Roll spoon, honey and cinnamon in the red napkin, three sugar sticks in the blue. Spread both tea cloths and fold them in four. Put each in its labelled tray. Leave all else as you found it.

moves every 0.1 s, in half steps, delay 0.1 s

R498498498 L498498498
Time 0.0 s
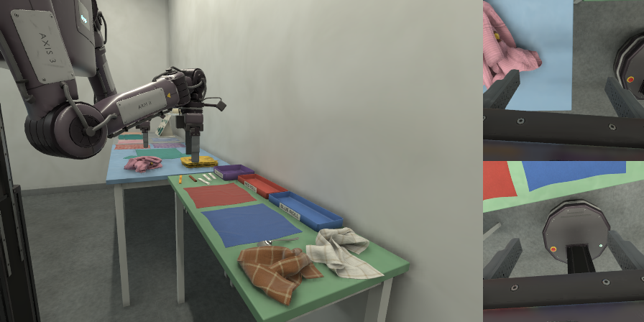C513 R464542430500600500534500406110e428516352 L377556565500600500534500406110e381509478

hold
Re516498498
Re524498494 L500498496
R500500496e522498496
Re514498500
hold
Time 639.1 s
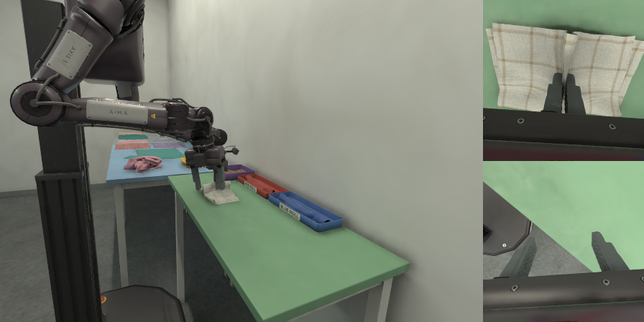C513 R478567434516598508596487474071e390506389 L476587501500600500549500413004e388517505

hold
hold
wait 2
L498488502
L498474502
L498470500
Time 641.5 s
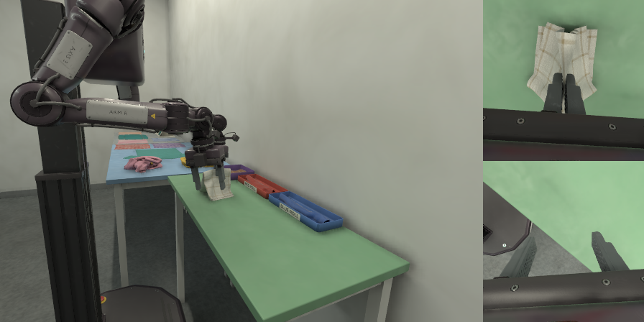C513 R478567434516598508596487474071e390506389 L476574501500600500549500413004e386518510

hold
hold
hold
Le510498496
L498490500500502500500e512500494
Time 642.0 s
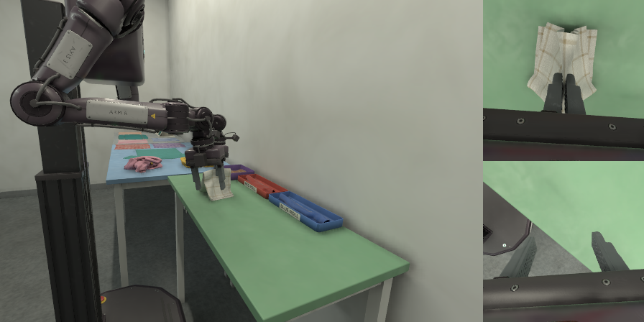C513 R478567434516598508596487474071e390506389 L476574501500600500549500413004e387517510

L496464502500506500500e506500482
L494446504500508500500
L484436508502510500500
L478440516504514498500
L478464514502522498500
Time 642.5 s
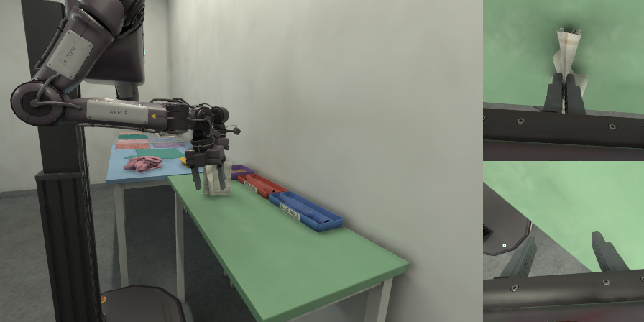C513 R478567434516598508596487474071e390506389 L475564502500600500542500409004e387517506

L482484510500528500500
L480492514500530502500
L476492518500530500500
L468492520500528500500
L470494518500524500500
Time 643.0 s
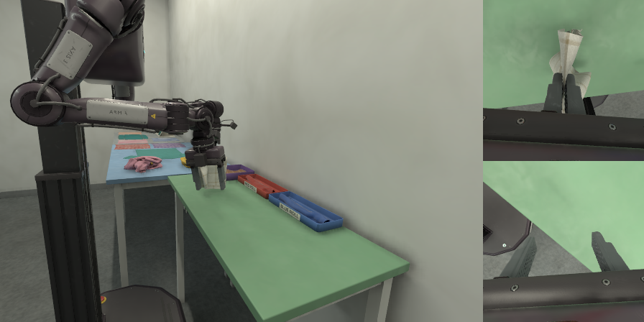C513 R478567434516598508596487474071e390506389 L469561506500600500516500401004e382517502

hold
L496498502500504500500
hold
hold
hold
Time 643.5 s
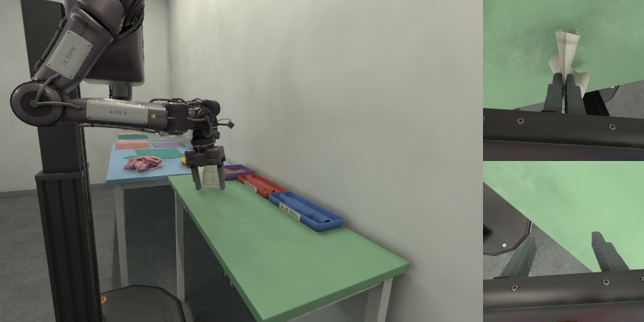C513 R478567434516598508596487474071e390506389 L467561507500600500510500401004e381517501

hold
hold
hold
hold
hold
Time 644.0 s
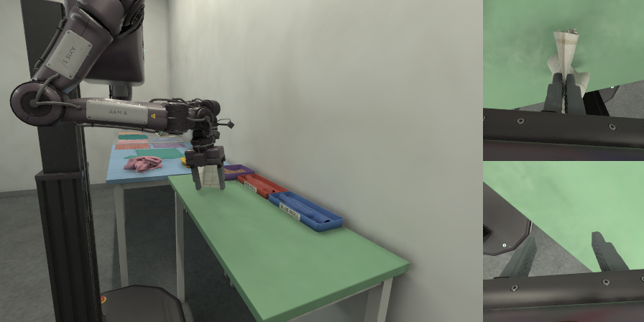C513 R478567434516598508596487474071e390506389 L467561507500600500510500401004e381517501

hold
hold
hold
hold
hold
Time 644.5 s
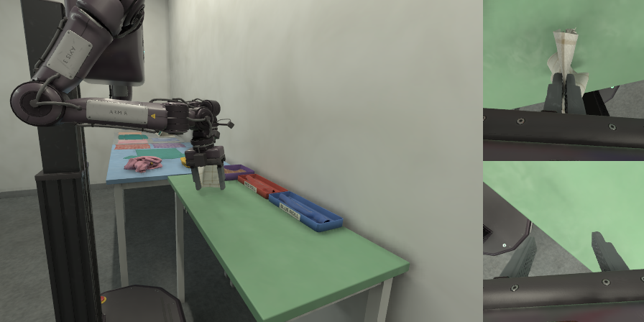C513 R478567434516598508596487474071e390506389 L467561507500600500510500401004e381517501

hold
hold
hold
hold
hold
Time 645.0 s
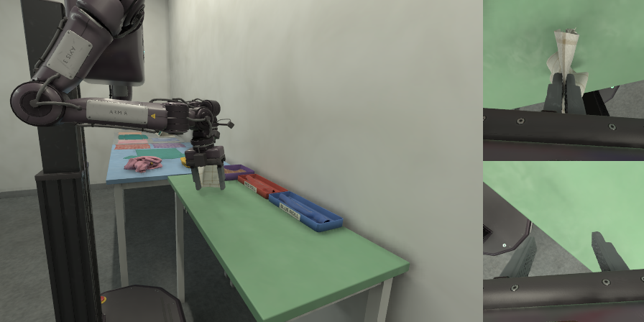C513 R478567434516598508596487474071e390506389 L467561507500600500510500401004e381517501

hold
hold
hold
hold
hold
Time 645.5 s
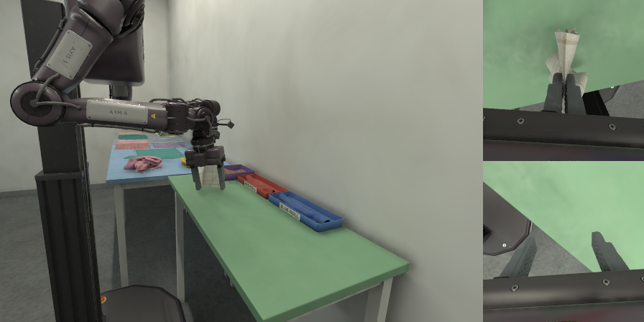C513 R478567434516598508596487474071e390506389 L467561507500600500510500401004e381517501

hold
hold
hold
hold
hold
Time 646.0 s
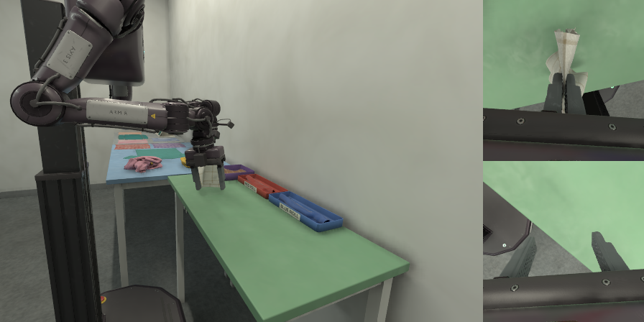C513 R478567434516598508596487474071e390506389 L467561507500600500510500401004e381517501

hold
hold
L494502510504512496500
L490506518508524492500
L486506524508526490500
L486504524508528490500
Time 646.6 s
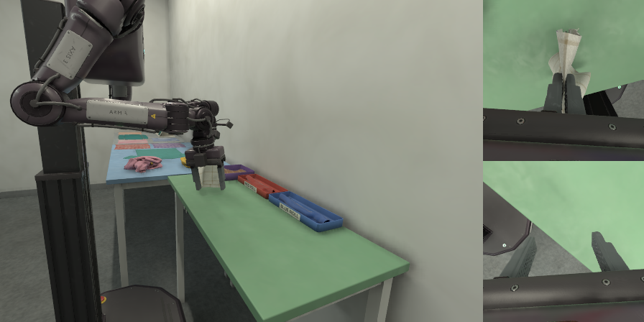C513 R478567434516598508596487474071e390506389 L466562510504600504499504400004e377518505

L484504524508528490500
L484506524508526490500
L482504526510526488500
L482502526510528488500
L478502526508528490500
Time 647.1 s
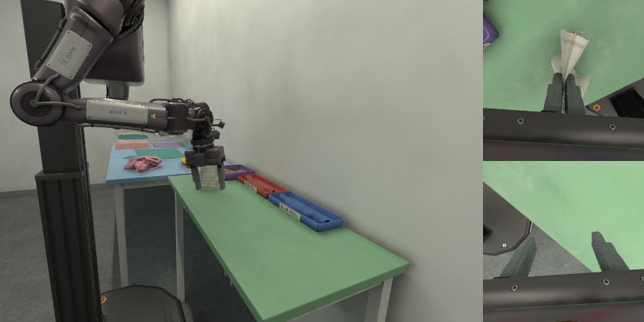C513 R478567434516598508596487474071e390506389 L462563517516598510474514405004e367517517

L476500528508528492500
L474498526506528496500
L468500526506528502500
L460500526506526504500
L452498526506526506500e474494488
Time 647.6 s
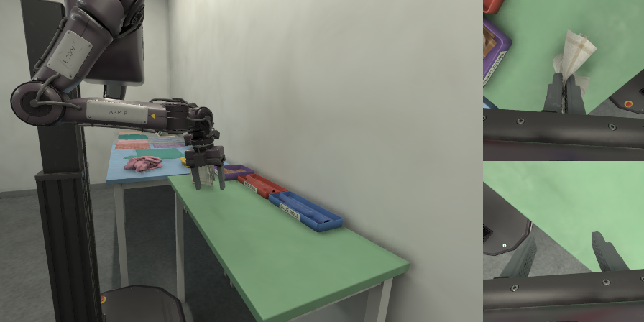C513 R478567434516598508596487474071e390506389 L455563524522597510450521416004e358515522

L448498526504528506500e472496488
L444500528504528504500e464490486
L440500528506528506500e454488486
L438500526506526506500e454482506
L438500522504526504500e452474532
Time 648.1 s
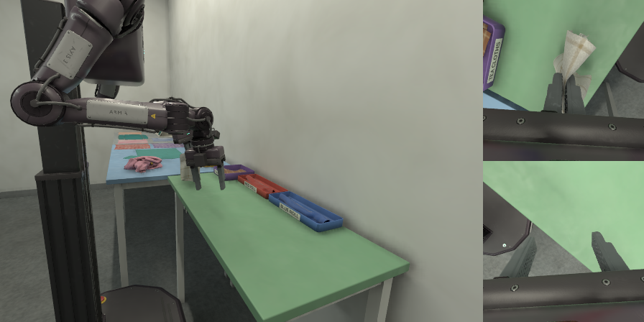C513 R478567434516598508596487474071e390506389 L440563532521597509428522434004e347511521

L438500522504528504500e446464546
L440500520506528506500
L440500518506526506500
L436500516502516508500
L432502512496508510500
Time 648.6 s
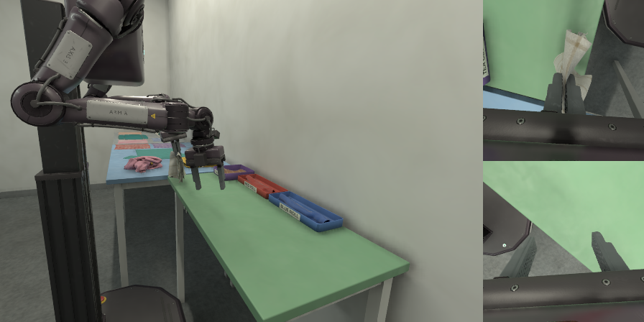C513 R478567435516598507596487474071e390507390 L423563538518598509413520455004e332499532

L430504510494504510500
L430506508496502512500e460454518
L440508504496502512500e474454538
L456514500496502512500e490466546
L472524496496502512500e512482548
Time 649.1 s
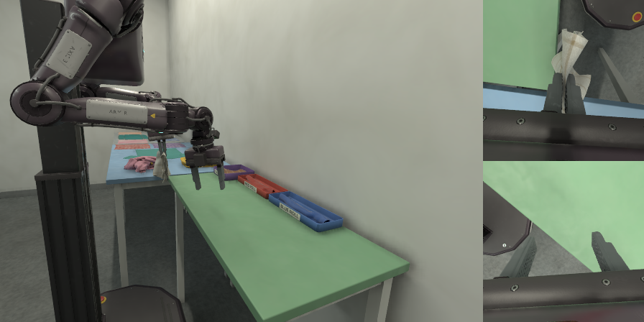C513 R478567434516598508596487474071e390506389 L405565540508600504410509457004e325488539

L484536494494500514500e526500544
L490552494492500516500e532520526
L492560494494500514500
L494540494496500508500
hold
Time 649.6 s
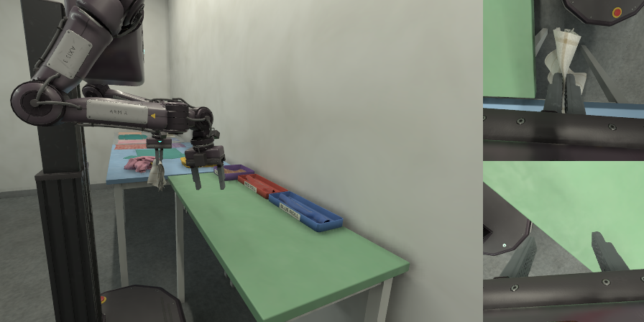C513 R478567435516598507596487474071e390506389 L401578539495600498410495457004e331492544

hold
hold
hold
hold
hold
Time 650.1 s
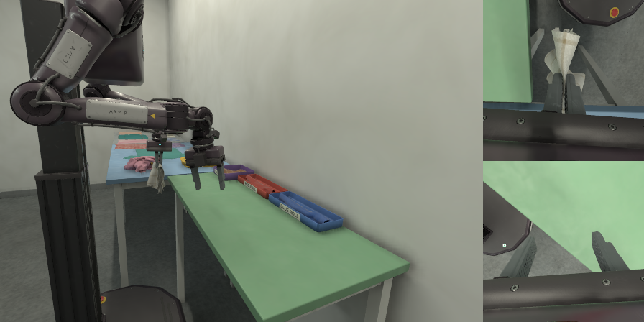C513 R478567435516598507596487474071e390506389 L401578539495600498410494457004e331492544

L502498496
hold
hold
hold
hold
